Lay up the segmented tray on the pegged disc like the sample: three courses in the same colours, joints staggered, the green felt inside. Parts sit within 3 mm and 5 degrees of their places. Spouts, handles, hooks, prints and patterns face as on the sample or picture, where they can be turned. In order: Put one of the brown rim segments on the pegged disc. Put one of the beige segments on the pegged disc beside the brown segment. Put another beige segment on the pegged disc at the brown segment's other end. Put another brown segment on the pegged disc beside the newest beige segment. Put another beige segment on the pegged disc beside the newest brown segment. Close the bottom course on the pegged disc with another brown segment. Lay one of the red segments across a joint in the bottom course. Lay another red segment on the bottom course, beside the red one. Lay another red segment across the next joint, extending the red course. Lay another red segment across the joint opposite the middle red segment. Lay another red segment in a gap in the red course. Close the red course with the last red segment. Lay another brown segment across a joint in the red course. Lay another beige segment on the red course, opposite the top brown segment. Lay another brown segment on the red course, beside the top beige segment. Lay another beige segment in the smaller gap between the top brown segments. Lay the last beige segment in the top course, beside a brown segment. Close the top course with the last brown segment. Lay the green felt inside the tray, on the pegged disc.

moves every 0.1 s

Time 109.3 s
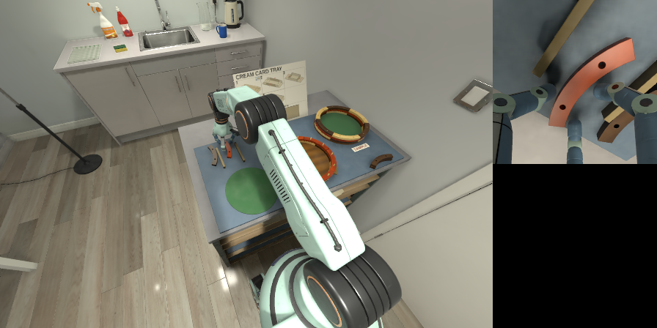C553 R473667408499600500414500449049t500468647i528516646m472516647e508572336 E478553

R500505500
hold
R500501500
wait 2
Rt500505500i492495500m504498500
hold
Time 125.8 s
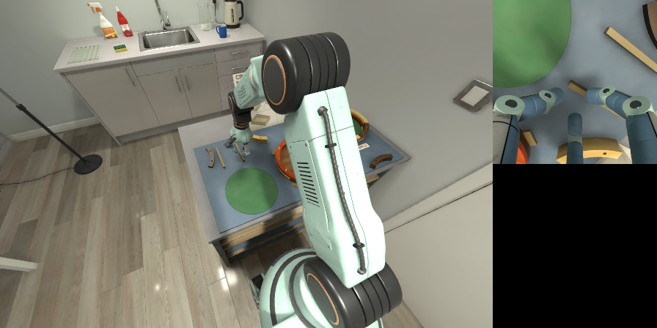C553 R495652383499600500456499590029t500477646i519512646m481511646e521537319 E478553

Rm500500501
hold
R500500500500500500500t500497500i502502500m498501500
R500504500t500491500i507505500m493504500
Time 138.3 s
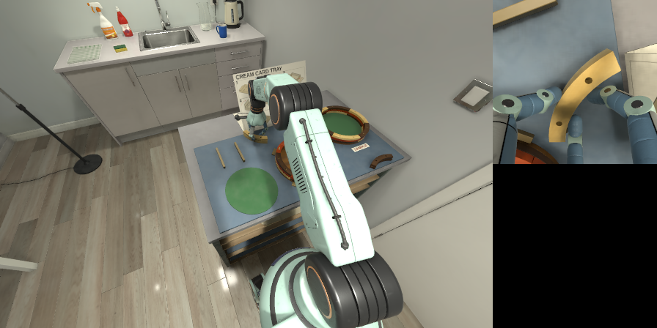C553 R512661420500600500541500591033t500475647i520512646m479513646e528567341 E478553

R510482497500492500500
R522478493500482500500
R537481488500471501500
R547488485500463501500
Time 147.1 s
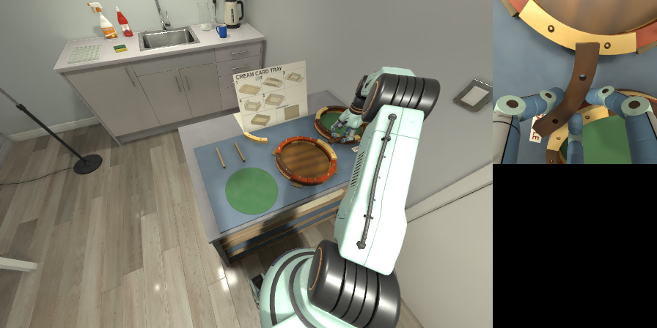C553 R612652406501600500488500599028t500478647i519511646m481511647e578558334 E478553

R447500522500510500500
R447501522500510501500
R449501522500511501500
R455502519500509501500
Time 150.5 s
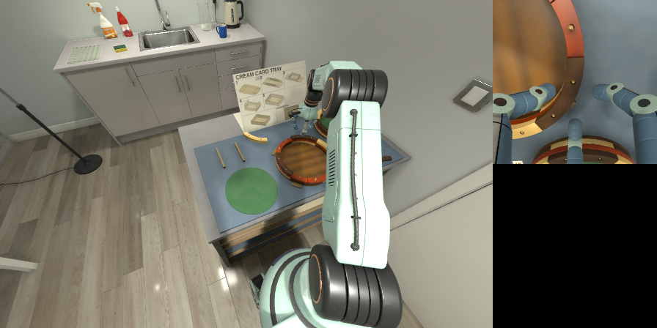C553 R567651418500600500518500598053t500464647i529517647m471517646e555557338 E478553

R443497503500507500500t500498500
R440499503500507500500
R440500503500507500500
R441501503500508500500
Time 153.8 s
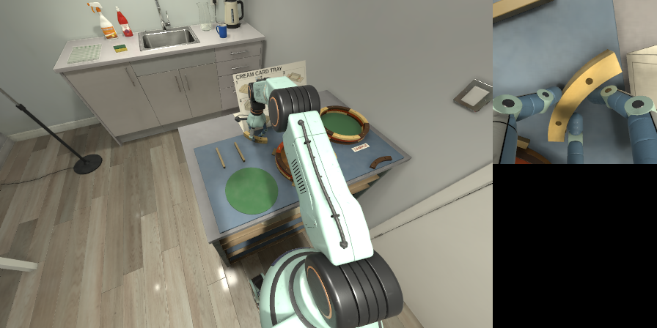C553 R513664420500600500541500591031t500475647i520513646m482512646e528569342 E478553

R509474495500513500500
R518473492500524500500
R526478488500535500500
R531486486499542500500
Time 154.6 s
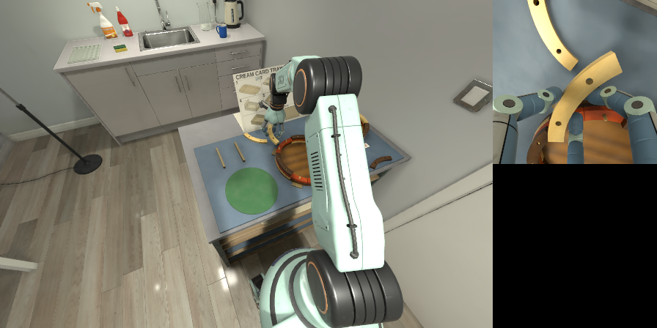C553 R534652410500600501599500513030t500475647i520513646m482512646e539549333 E478553

R532501485499544500500
R529501487500540499500
R525502488500534499500
R519503491500526500500
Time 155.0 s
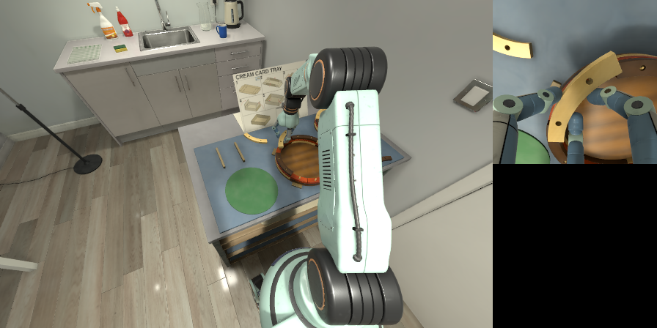C553 R547652404500600501589500453030t500475647i520513646m482512646e545544330 E478553

R512504495499516500500
R507503498499509499500
R502502499500503499500
hold
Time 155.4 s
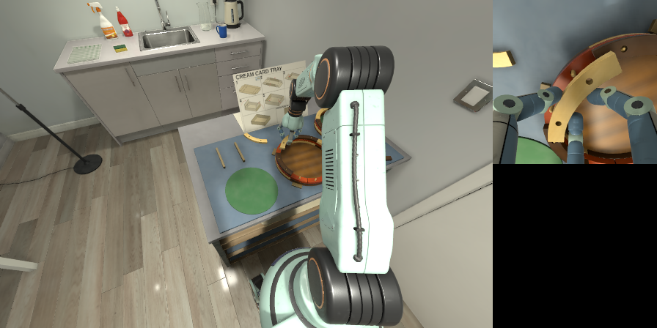C553 R551654403500600500580500440030t500475647i520513646m482512646e547544330 E478553

hold
hold
R494503499500499500500
R489505498500498501500
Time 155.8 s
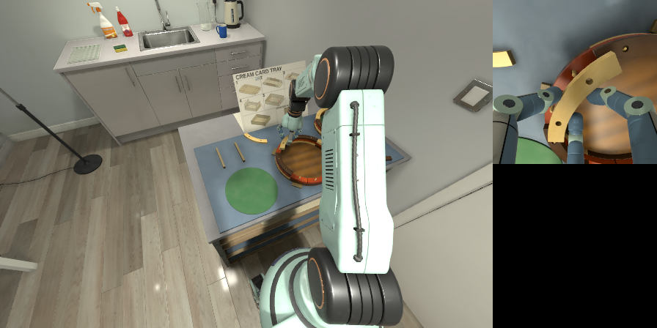C553 R550654402501600500580500440030t500475647i520513646m482512646e546544330 E478553

R490506499500498501500
R493505499
R497504500500499500500
R499504500
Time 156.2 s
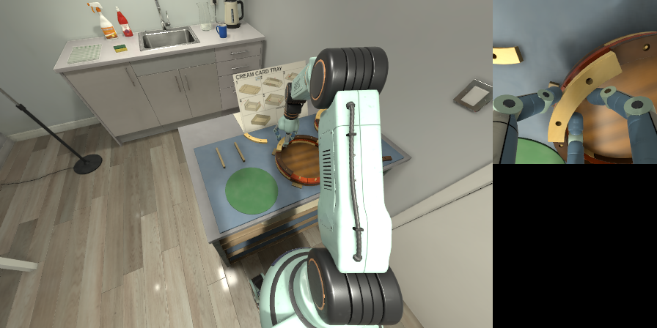C553 R547656402500600500581500442030t500475647i520513646m482512646e545545331 E478553

R500505500
R500506500
R499508500
R499509500
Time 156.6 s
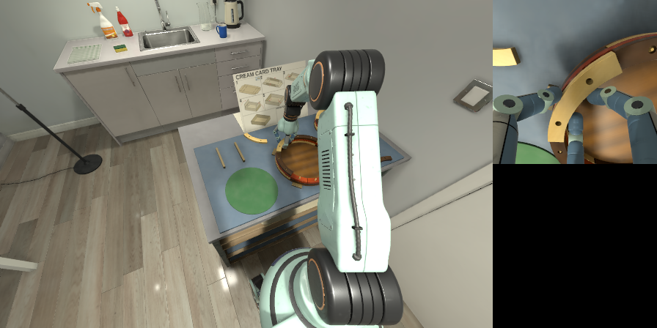C553 R546659402500600500582500442030t500475647i519513646m482512646e545546332 E478553

hold
R500502500
hold
hold
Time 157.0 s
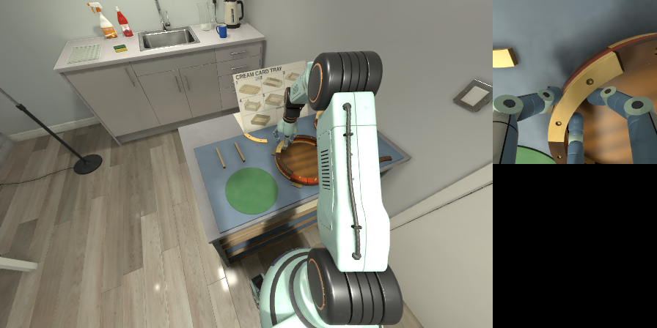C553 R546661402500600500582500442030t500475647i519513646m483512646e545547332 E478553

Rt500501499i501498500m499499500
R500498500t500496500i506501501m493502501
R500494500t500489500i511504501m487506501
R500488501t500488500i512505500m486507500
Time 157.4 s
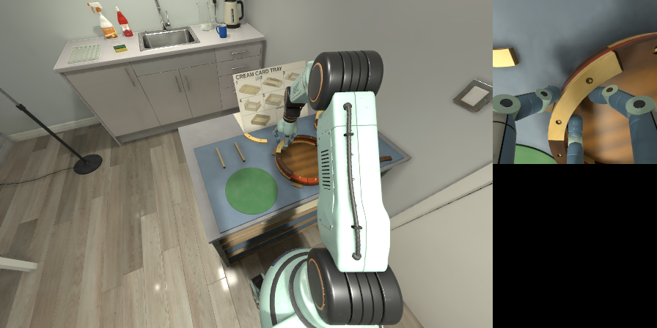C553 R546660402500600500582500442040t500471647i524515647m477514647e545546332 E478553

R500477501i510505500
R498468501500497500500i505503500
R488471506500483500500i502501500m498501500
R478480512500468500500
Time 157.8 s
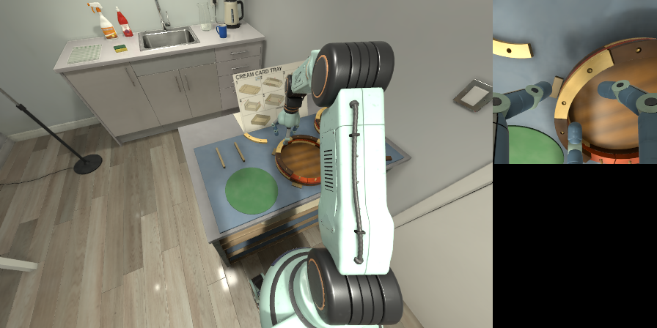C553 R544648403500600501587500451060t500462647i533519647m468519646e544542329 E478553

R473491516500460500500
R471496517500456501500
R471499516500456501500
R471500516500456500500
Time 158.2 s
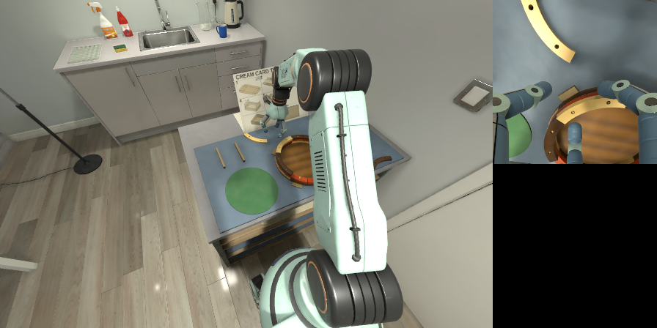C553 R534645409500600500600500505060t500462647i533519647m467519646e539547332 E478553

R471502516501456500500
R471507516501456501500
R471514516500457501500
R473522515500459501500
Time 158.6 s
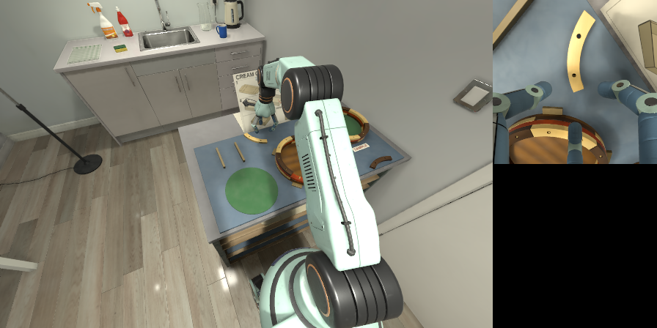C553 R521647416500600500575500566060t500462647i533519647m467519646e532557337 E478553

R479530512501468501500
R487532507501480500500
R494526503500490500500
R498516501
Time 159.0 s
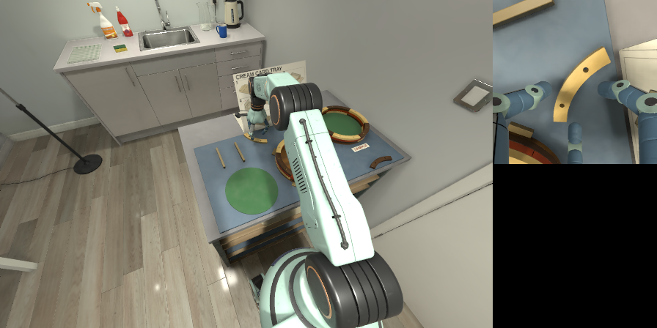C553 R513661421500600499541500591060t500462647i533519647m467519646e529568342 E478553

R500508500
R500503500501500500500
hold
R500500500500500500500
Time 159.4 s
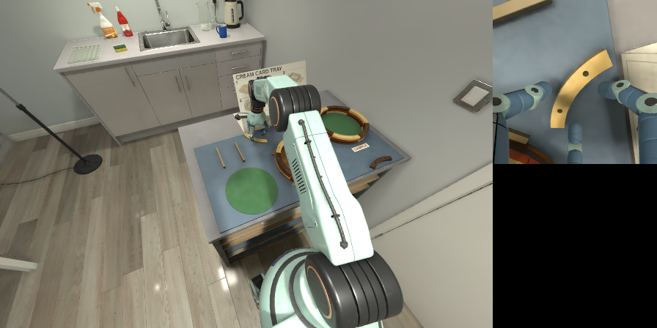C553 R513663421500600500541500591060t500462647i533519647m467519646e529569342 E478553

hold
R501500500
R501501500t500505500i495497500m504497500
R501507500500501500500
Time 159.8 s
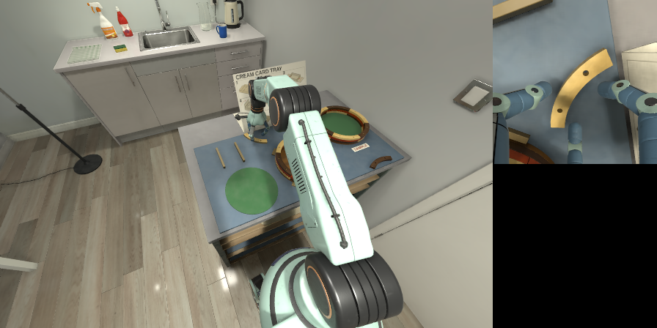C553 R513663421500600500541500591058t500463647i532518647m468519646e529569342 E478553

R501513500500502500500t500505500
R500513501i497498499m503498499
R500510500t500502499i497498499m503499499
R500506499t500500501i500501500m501500500
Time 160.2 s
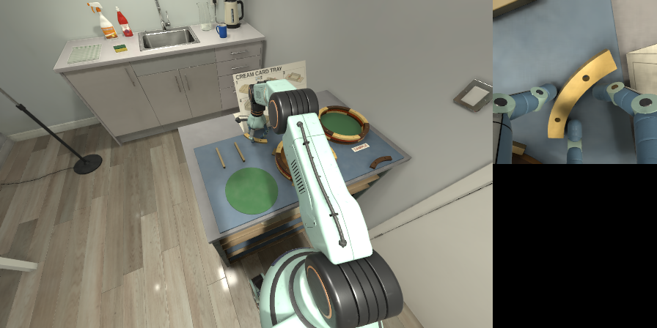C553 R513668421500600500543500590047t500468646i527515646m472516646e529572343 E478553

R499503499t500499500i501501501
R499501499
hold
hold
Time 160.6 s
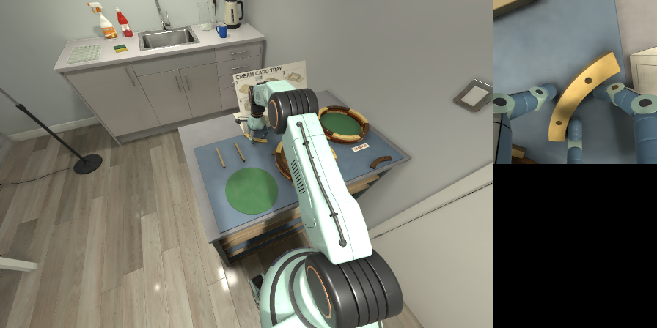C553 R513669421500600500543500591049t500467646i527517647m472516646e528572343 E478553

Rt500501500
Rt500506500i496497500m504497500
Rt500510500m508495500
Rt500505500m505497500
Rt500505500i495497500m504498500
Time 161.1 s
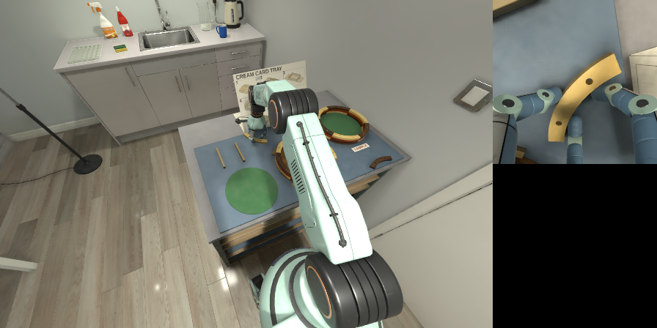C553 R513669421500600500542500591038t500474647i525515647m478513646e528572343 E478553

Rt500499500i495497500m503498500
Ri495496499
Rt500503499i497497498m502499499
Ri497498498m501499499
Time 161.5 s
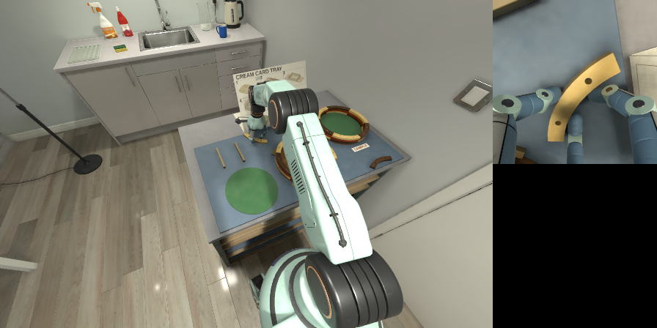C553 R513669421500600500542500591033t500474647i522513646m480512646e528572343 E478553

R500499500m501499499
R500494500
R501487499i499498500
R505476494
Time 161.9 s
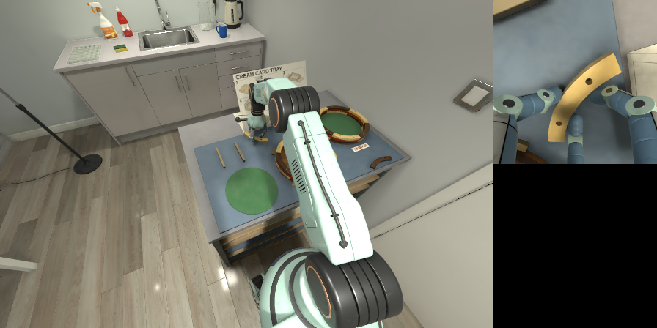C553 R513665420500600500542500591033t500475647i521513646m480512646e529570342 E478553

R511467487500498500500
R522469474500496500500
R531476462499495500500
R537484455499494500500
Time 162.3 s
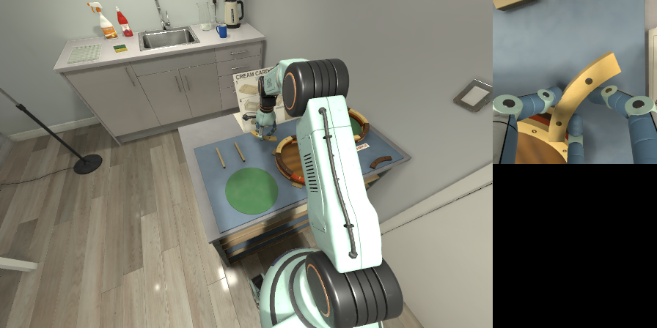C553 R524653407500600500537500593033t500475647i521513646m480512646e533551334 E478553

R540492452500493500500
R539497452500493500500
R539499452499493499500
R540500452499493499500
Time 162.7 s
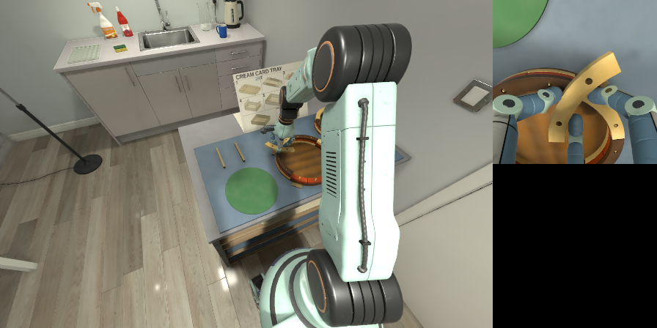C553 R541652386500600501526499596033t500475647i521513646m480512646e542535321 E478553

R539500452499493500500
R539500452499493500500
R538501453499494499500
R534502459499494499500
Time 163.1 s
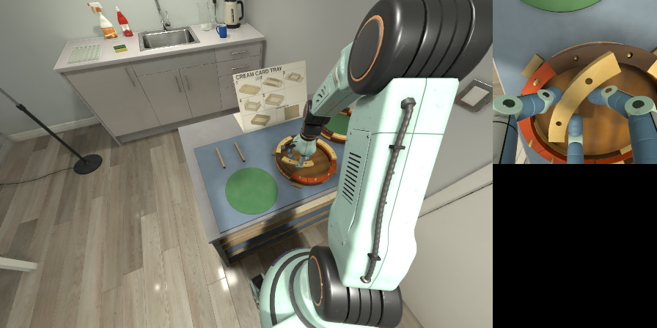C553 R558652365500600501517500599033t500475647i521513646m480512646e549525310 E478553

R527502467499495500500
R518503478499497500500
R511504487
R505503494
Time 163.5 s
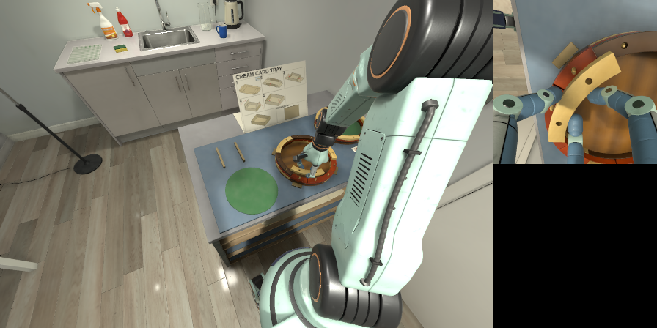C553 R565654356499600500513500599033t500475647i521513646m480512646e553522306 E478553

hold
hold
hold
R502503496500499499500
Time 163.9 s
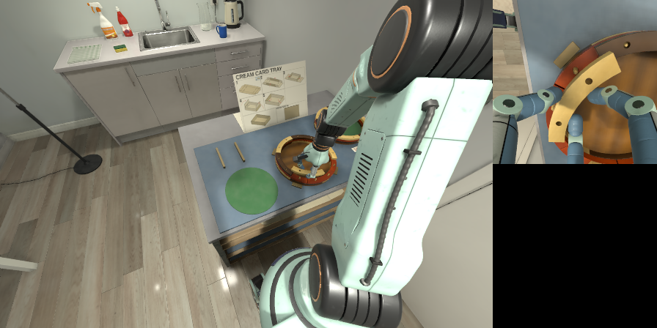C553 R565654356500600500513500599033t500475647i521513646m480512646e553522306 E478553

R504506493500498499500
R504506493
R503505495500499500500
R501504497
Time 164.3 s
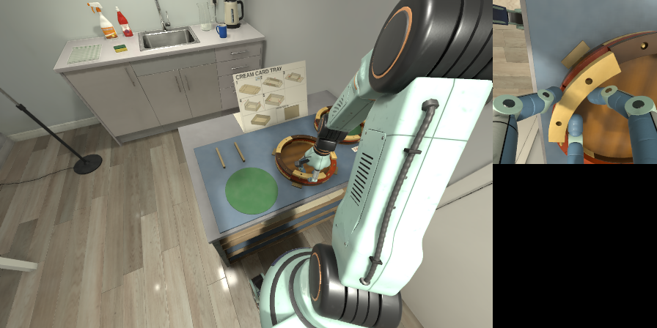C553 R567656354501600500510500599033t500475647i521513646m480512646e553523306 E478553

R500504499
R500505500
R500506500
R500508500
